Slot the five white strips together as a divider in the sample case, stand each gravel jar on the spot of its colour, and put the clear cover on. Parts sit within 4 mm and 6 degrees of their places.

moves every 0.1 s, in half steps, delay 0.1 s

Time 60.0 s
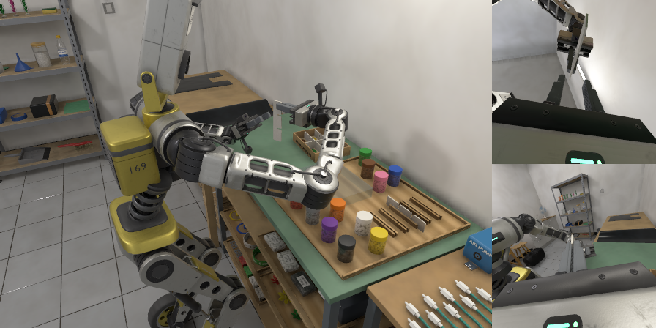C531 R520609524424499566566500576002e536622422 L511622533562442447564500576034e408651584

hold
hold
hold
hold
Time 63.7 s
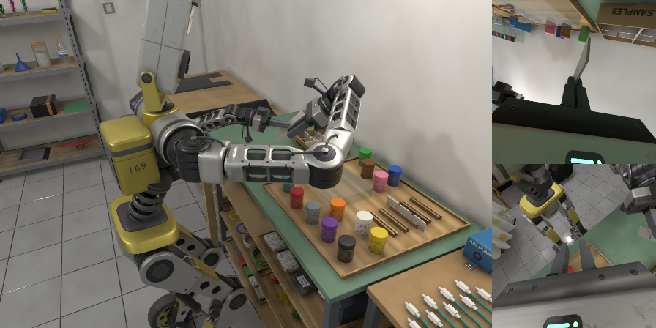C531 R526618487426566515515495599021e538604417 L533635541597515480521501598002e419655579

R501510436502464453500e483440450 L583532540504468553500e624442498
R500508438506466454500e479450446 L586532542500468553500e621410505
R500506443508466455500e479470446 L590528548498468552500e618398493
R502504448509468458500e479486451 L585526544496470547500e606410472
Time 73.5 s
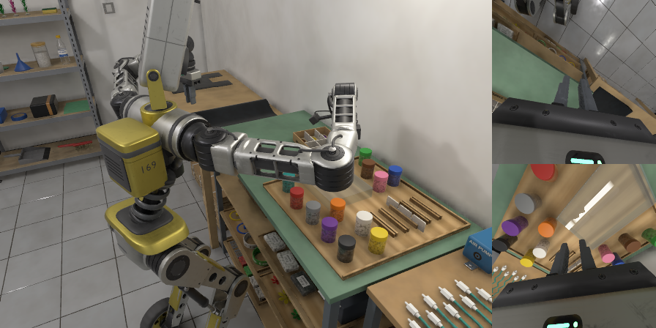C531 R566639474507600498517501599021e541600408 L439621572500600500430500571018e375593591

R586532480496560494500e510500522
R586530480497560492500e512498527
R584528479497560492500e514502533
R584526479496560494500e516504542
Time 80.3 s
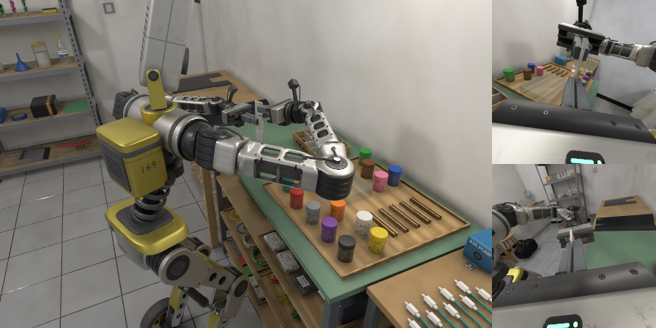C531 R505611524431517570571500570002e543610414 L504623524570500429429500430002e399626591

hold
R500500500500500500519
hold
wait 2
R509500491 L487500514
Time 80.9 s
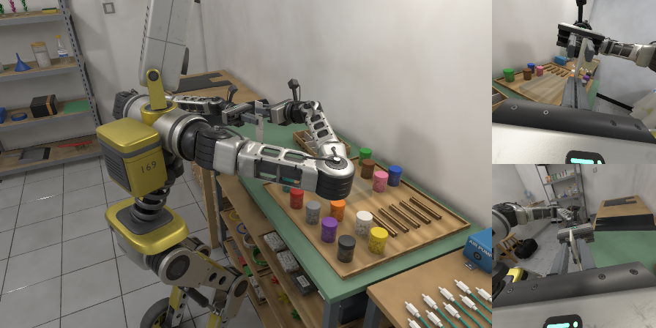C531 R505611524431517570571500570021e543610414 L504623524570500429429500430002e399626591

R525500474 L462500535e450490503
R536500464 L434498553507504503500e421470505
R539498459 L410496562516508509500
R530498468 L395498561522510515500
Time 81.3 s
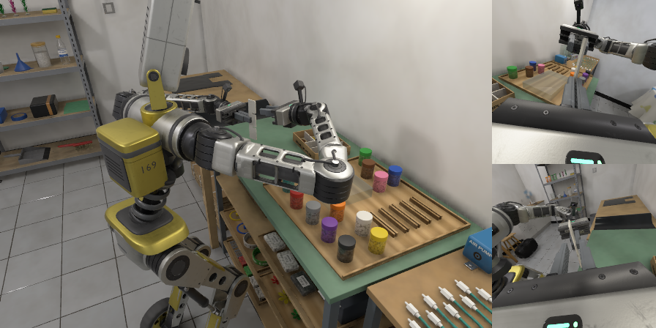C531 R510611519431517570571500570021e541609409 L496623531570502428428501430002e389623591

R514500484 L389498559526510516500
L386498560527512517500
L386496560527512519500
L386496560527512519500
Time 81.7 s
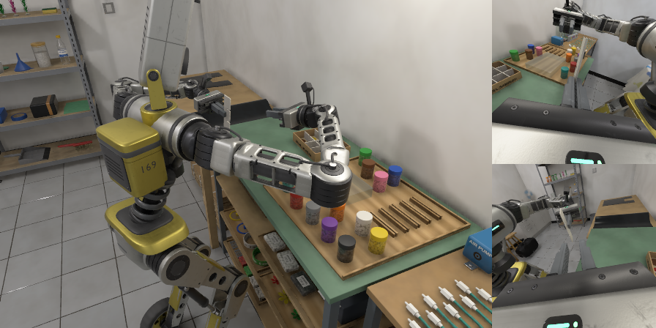C531 R514611515431517570571500570021e540609405 L472623544563523426423504436002e365611587

L386498562527512519500
L387498563527512517500
L387498563527512517500
L385496564527512519500
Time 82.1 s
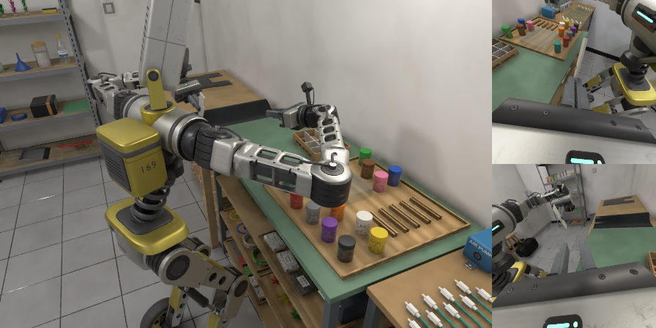C531 R514611515431517570571500570021e540609406 L447622557553545428418506443002e349603578

L385496564527512519500
L387496564527512519500e470494471
L386496566527512519500e476500476
L384496565527512519500e481500478
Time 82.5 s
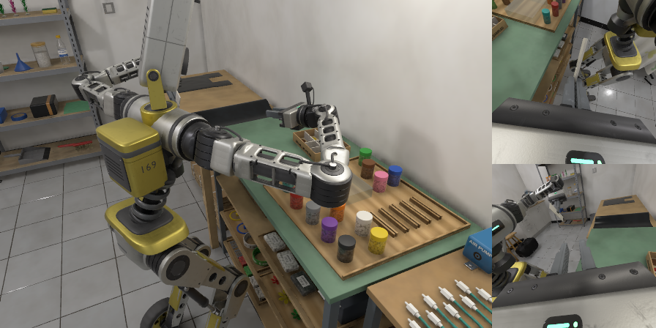C531 R514611515431517570571500570021e540609406 L422621571540565435413505451002e340600569

L384496565527512519500
L401496558524510515500e487486481
L431496541516506512500e490468482
L452498528513504510500e490460480
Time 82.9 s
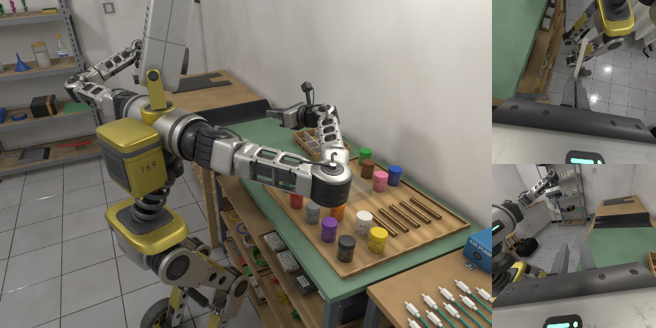C531 R513611515431517570571500570021e540608406 L399620584526580446409502459002e337599565

L460498525512504508500e493458481
R500500500 L472498518507504503500e497470488
L488500508e500486496
hold
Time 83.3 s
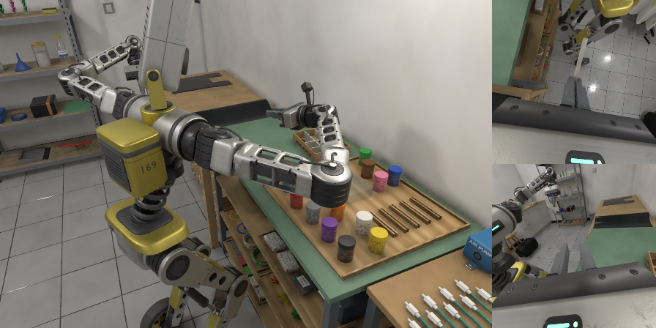C531 R513611515431517570571500570021e540609406 L389619589520585451408500462002e335591561

L500500500501500503500
hold
L500500500500500500500
B500500498
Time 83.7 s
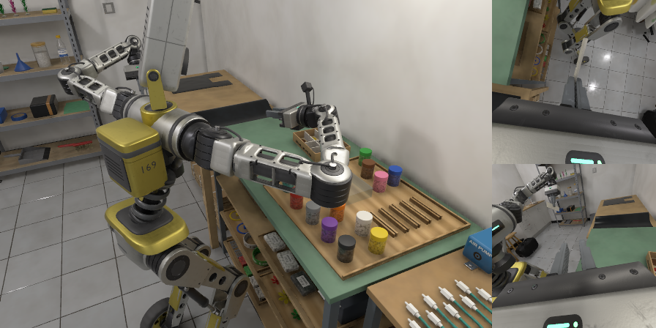C531 R514611515431517570571500570021e540609406 L389619589519585452407500462002e335591561

B500500493
B500500485
B500500478
L502500501 B500500471
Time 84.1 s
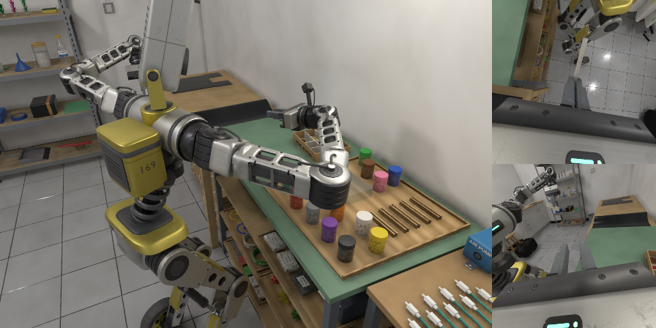C531 R514611513432517572573500569021e538609403 L392619590519585451407500464002e337591563

R501500498 B500500464
B500500457
B500500451
B500500446
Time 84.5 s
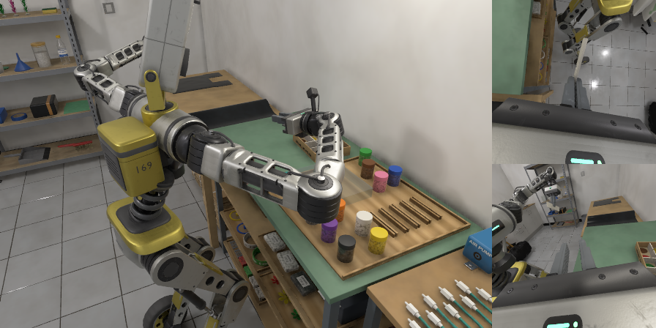C531 R518611503440517578580500560021e530609391 L405619593513585450403500474002e348591572

L503500499 B500500440
B500500435
B500500431
B500500427
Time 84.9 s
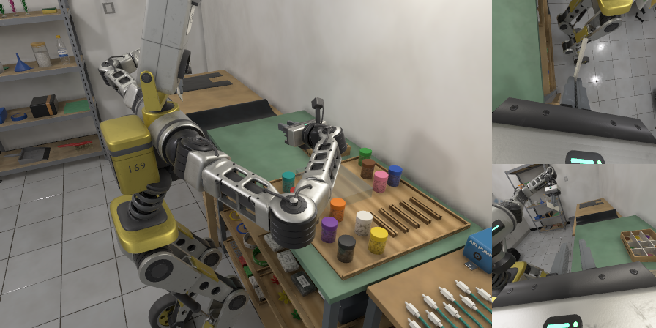C531 R523611486456517588589500545021e514609374 L427619595504585448400500492002e367591585

B500500424
R501500498 B500500421
B500500419
B500500418
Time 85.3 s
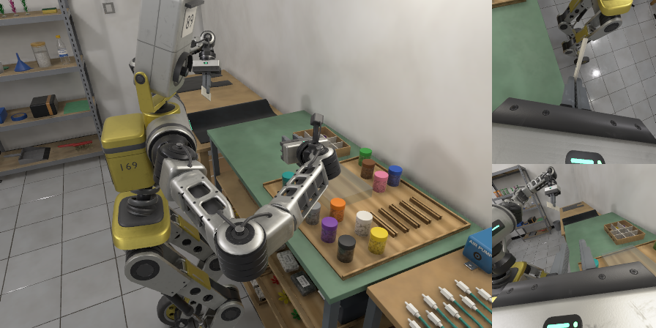C531 R523611463477517596597500523021e489609356 L456619591492585449401500515002e395591595

B500500417
B500500417
B500500417
B500500419
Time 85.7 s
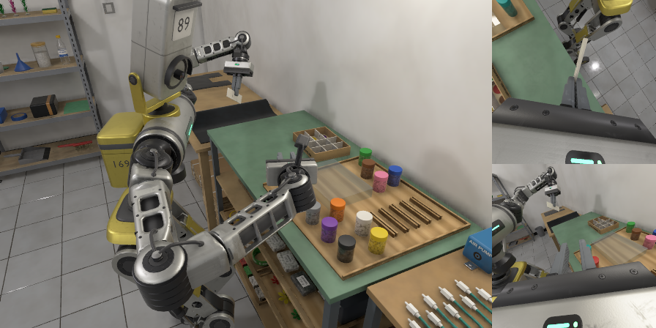C531 R518611439502517598600500498021e458609344 L485619580479585452408500540002e427591599

B500500421
B500500423
B500500426
B500500430
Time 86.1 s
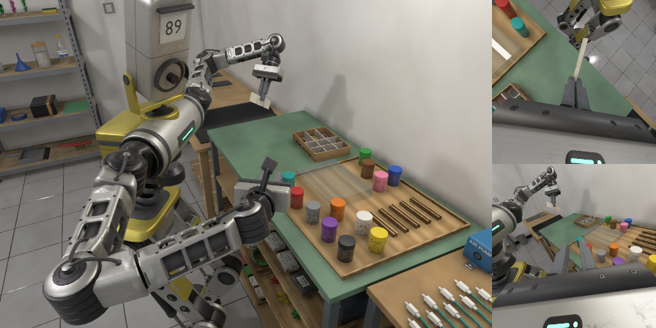C531 R508611418526517595597500474021e426609340 L510619563468585459421500561002e458591595

B500500434
B500500439
B500500444
B500500450
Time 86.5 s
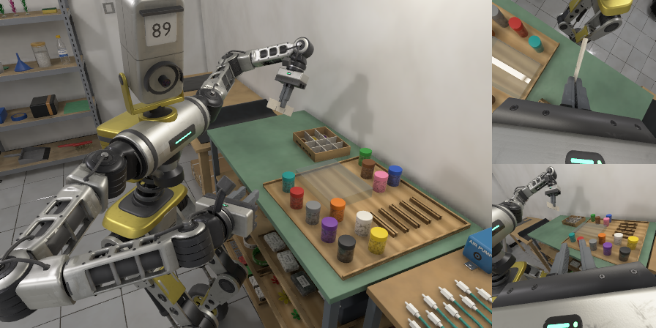C531 R495611402545517588589500455021e399609343 L526619544460585466435500576002e483591586

R502500501 B500500456
L499500502 B500500462
B500500469
B500500476
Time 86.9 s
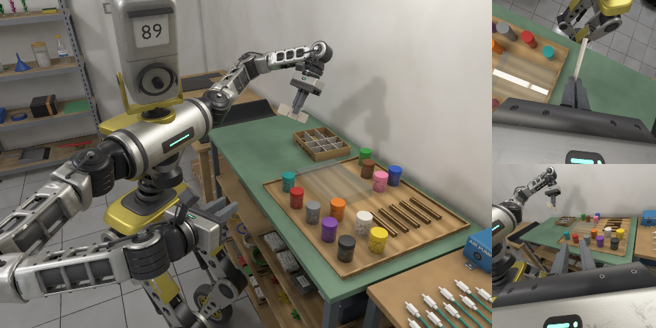C531 R485611393556517581582500443021e382609348 L535619529456585472446500584002e498591577

B500500483
R501500503 L499500502 B500500491
hold
hold
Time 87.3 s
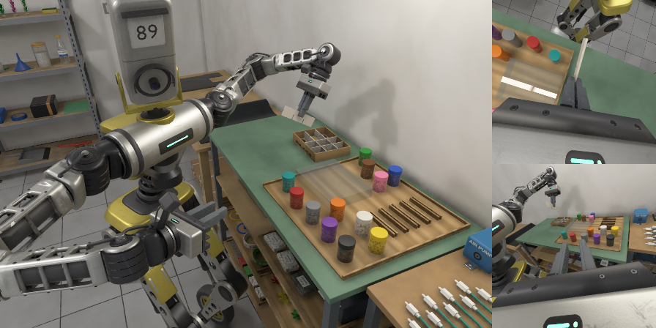C531 R480611390561517578579500438021e375609351 L538619523455585474451500587002e503591573

hold
hold
L515518535503504493500e480476504
L530536573508506484500e463448505
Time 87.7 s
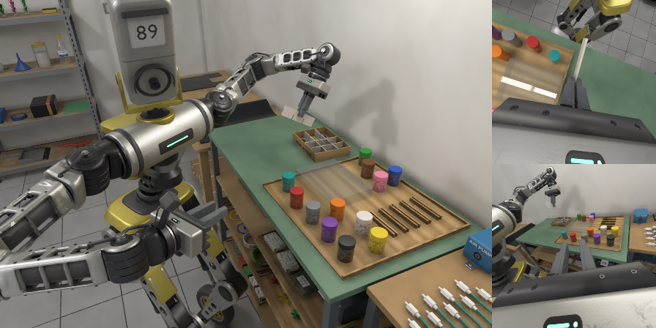C531 R481611391561517578579500438021e376609351 L539620524455586475451500587002e503591573

L541548598509508476500e458436500
L546554610511510472500e464444497
L550554616513512471500
L551556618513512471500
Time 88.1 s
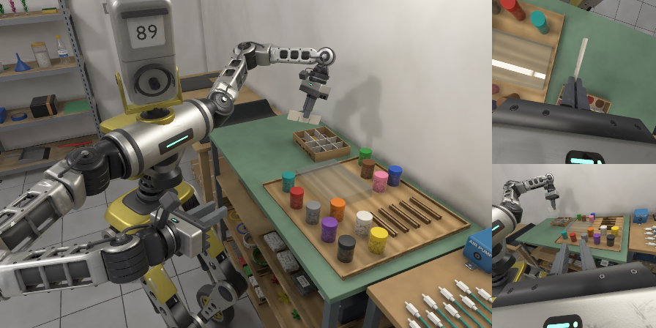C531 R481611391561517578579500438021e376609351 L547631546469594484457502590002e495579574

L552556616513512471500
L550556616513510471500e493522510
L549558613513510473500
L547562603512510475500
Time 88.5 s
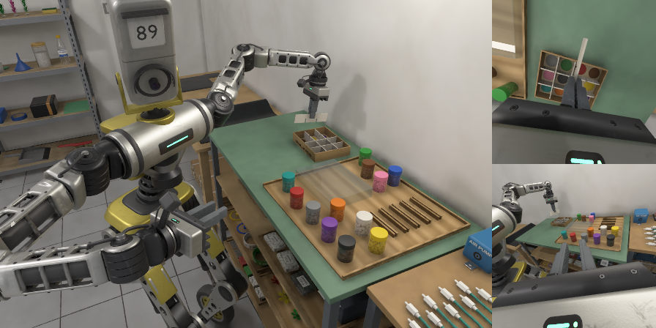C531 R481611391561517578579500438021e376609351 L558643572489599494465501594002e492581575

L535568571508508482500
L520572538505504489500
L509560513
L504540502
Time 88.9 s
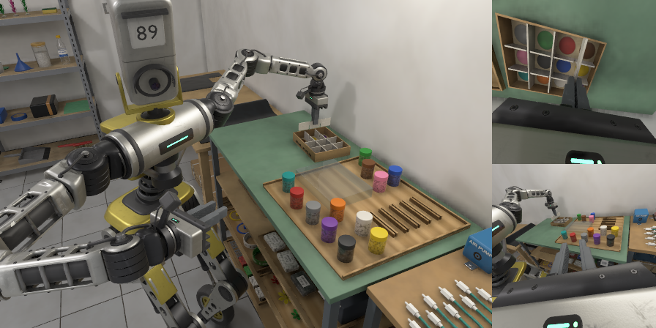C531 R481611391561517578579500438021e376609351 L564657586500600500469500595002e494586576

L501520498
hold
hold
hold
hold
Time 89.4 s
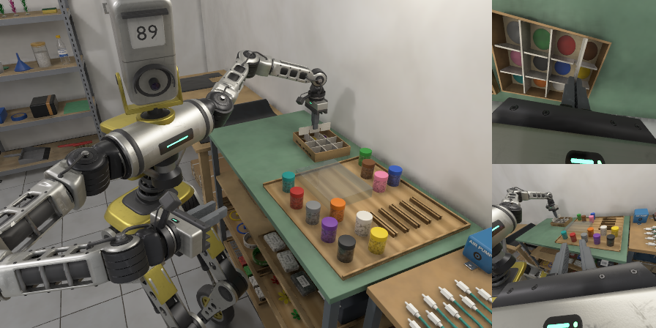C531 R481611391561517578579500438021e376609351 L564661586500600500469500595002e495587576

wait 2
L500502500
L501506498
L502510496
L503512495
L502512496
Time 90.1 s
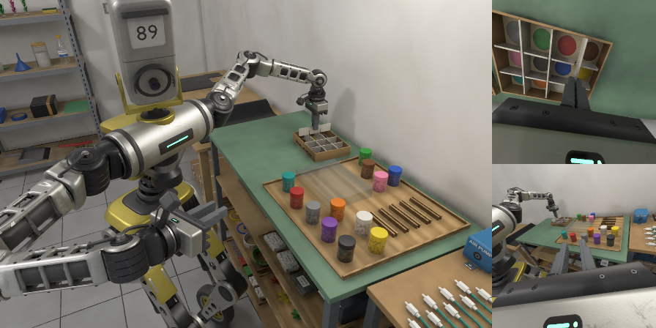C531 R481611391561517578579500438021e376609351 L564662585500600500469500595002e496587576

L501510498
L500510500
L499512502
L500512500
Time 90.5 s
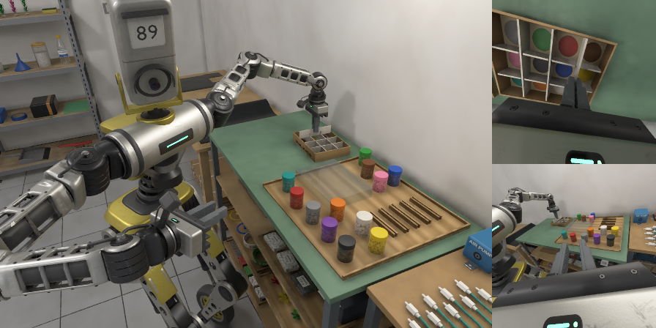C531 R481611391561517578579500438021e376609351 L565665585500600500469500595002e496588576

L500510500
L500510500
L500512500
L500512500
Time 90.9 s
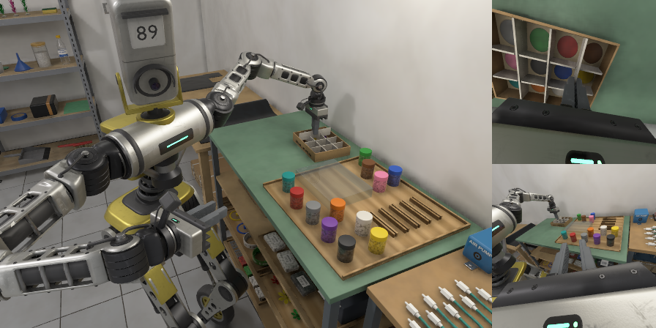C531 R481611391561517578579500438021e376609351 L564667585500600500469500595002e497589576

L500512500
L500512500
L500512500
L500510500
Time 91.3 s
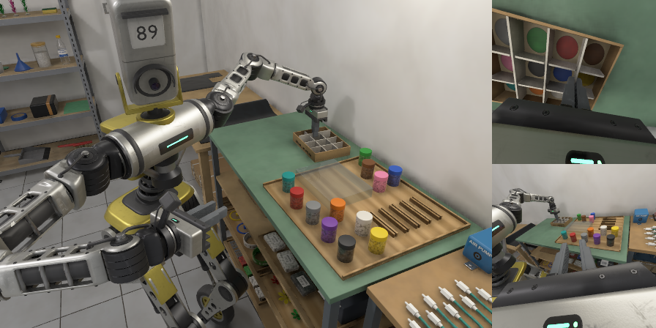C531 R481611391561517578579500438021e376609351 L564670585500600500469500595002e498589576

L500510500
L500508500
hold
L500504500
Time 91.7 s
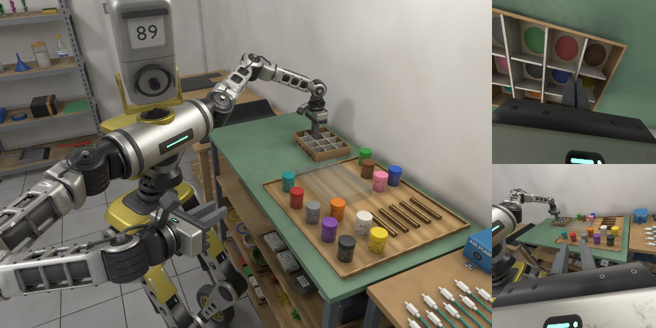C531 R481611391561517578579500438021e376609351 L564672585500600500469500595002e498590575

hold
hold
L500500500
hold
hold
hold
L500500500500500500517
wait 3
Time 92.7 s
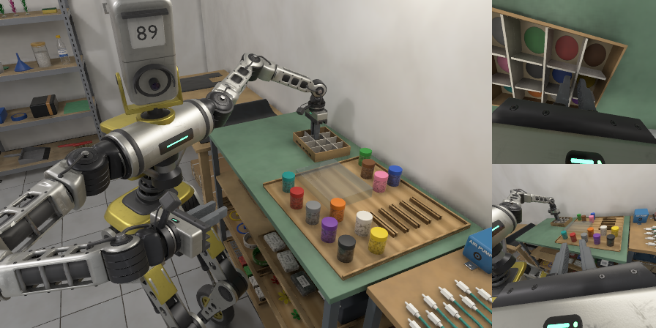C531 R481611391561517578579500438021e376609351 L565672585500600500469500595019e498590575

L500492500
L500468500
L498438495500500500540
L497416474501500498540
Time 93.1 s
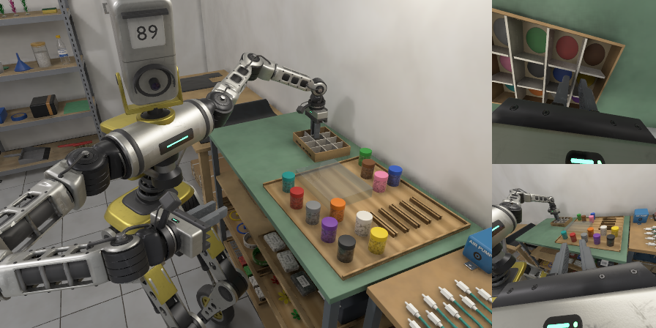C531 R481611391561517578579500438021e376609351 L565669585500600500469500595019e497589576

L494414447501502498513
L490446407501500498500
L486482377502500496500
L486496364500500496500e501496498
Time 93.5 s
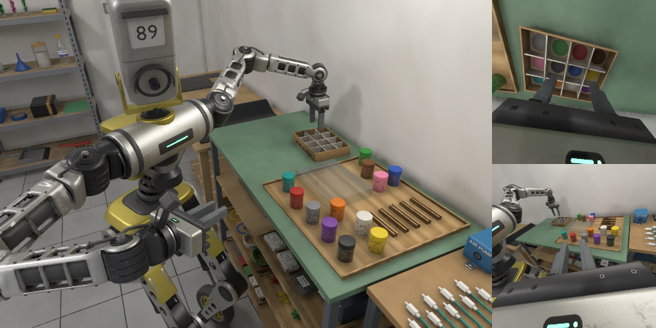C531 R480611391561517578579500438021e376609351 L563653573502600501469500595061e492582576

L486496364500500496500
L486496364
L485496365499500497500
L485496365500500496500
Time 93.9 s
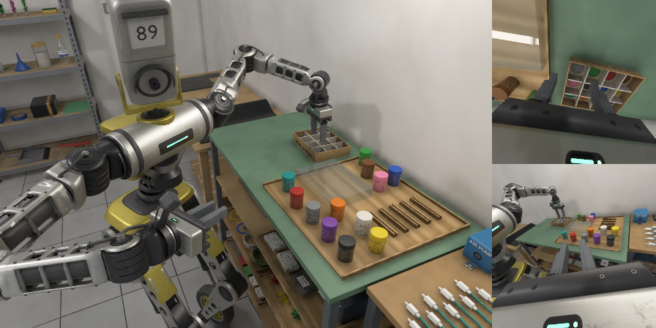C531 R481611391561517578579500438021e376609351 L561652547505600502470499595061e495582575

L485496365500500496500
L486496364500500496500
L488496364
L487496366500498496500
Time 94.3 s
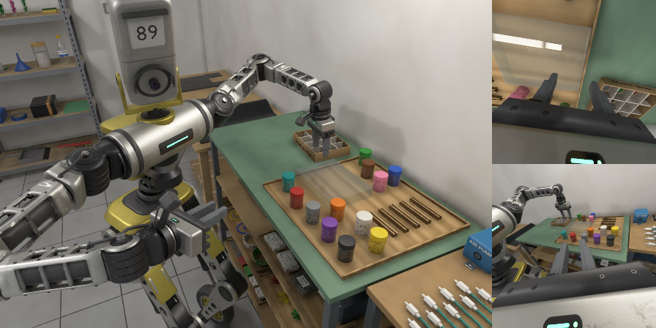C531 R481611391561517578579500438021e376609351 L558651517508600503470500595061e510592570

L485496365e599618400
L486496364502500496500e589592378
L486494364502502496500e576550368
L484496363500500496500e562508370
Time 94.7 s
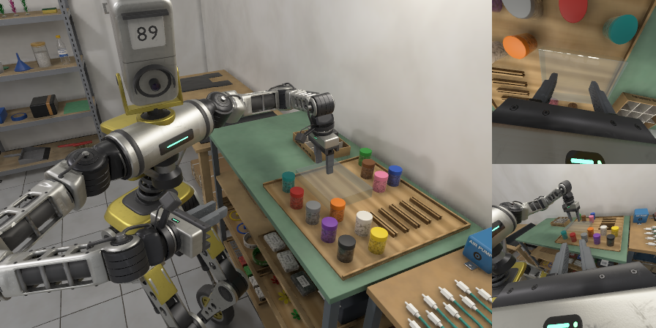C531 R481611391561517578579500438021e376609351 L555649484511599504469500595061e531615549

L484496363500500496500e551480376
L483496365500502496500e538464379
L483498369500502496500e526450382
L486508381e513452391
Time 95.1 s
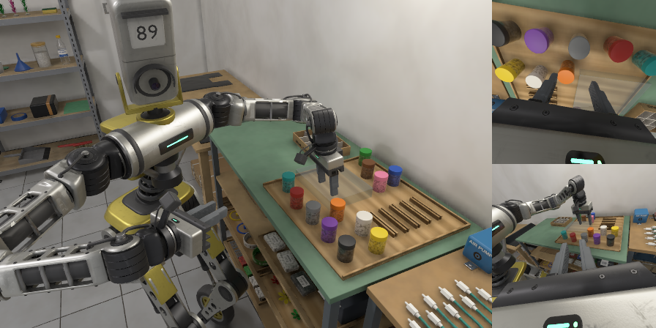C531 R481611391561517578579500438021e376609351 L552649458514599505469500595061e543613521

L491520405499500497500e503472413
L495530449e499498455
L498532486e499512488
L500520500e500506504
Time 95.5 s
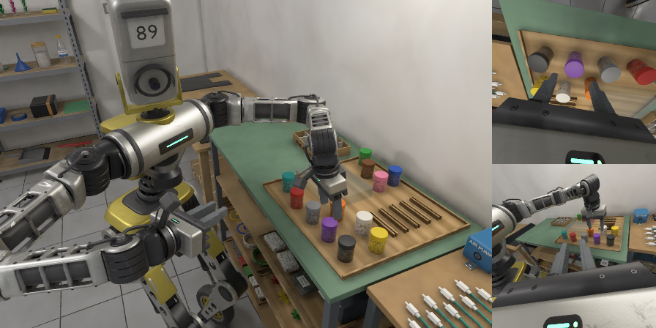C531 R481611391561517578579500438021e376609351 L550652434517598506469500595061e545607503

hold
hold
hold
hold
L499524502
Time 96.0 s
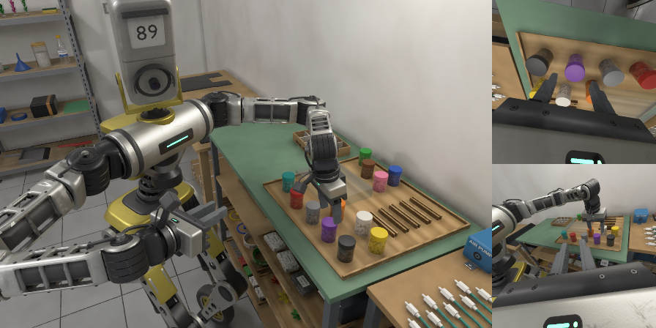C531 R481611391561517578579500438021e376609351 L550654434517598505470500595061e545607503

L499548502
L502552501
L502538501
L499522502
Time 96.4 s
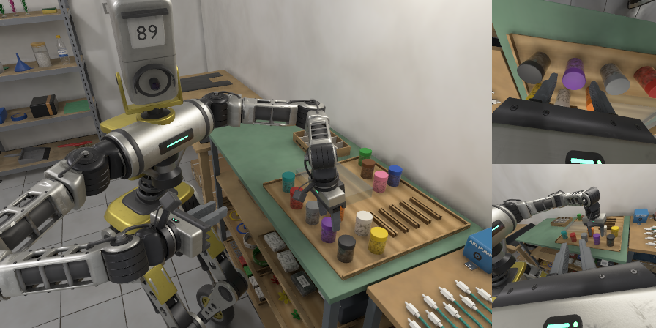C531 R481611391561517578579500438021e376609351 L550662434517598505470500595061e544611504

hold
hold
L500500500502500501477
hold
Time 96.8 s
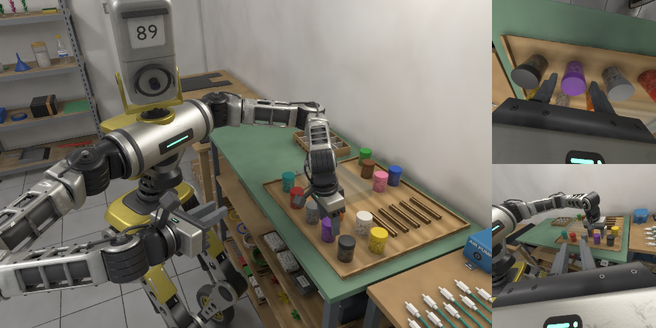C531 R481611391561517578579500438021e376609351 L550665435517598505470500595061e544612504

L501500498500500500500
hold
hold
hold
L498468499
